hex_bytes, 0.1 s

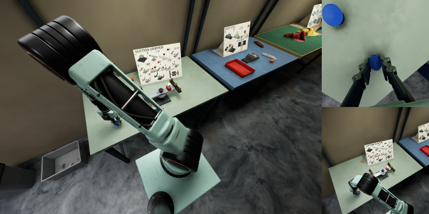R -308 682 342, 0 100 0, 99 0 -10, 25. Base. Head -27 55. Camera 719, 0 82 57, 100 0 0

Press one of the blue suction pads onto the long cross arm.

800800800800800800E1E800800800800800
